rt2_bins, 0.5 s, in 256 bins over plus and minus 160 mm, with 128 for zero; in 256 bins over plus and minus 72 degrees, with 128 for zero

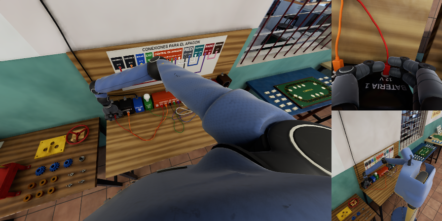R 770 215 35, 3 3 -100, 1 100 3, 7, tips 0 -16 158, 15 11 158, -15 16 160. Base. Head -20 54. Camera 124 -27 879, 55 -20 -81, -34 -94 0

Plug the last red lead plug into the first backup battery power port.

0 121 128 128 128 128 128 255 128 128 128 128 128 128 128 128 128 128 128 128 128 128
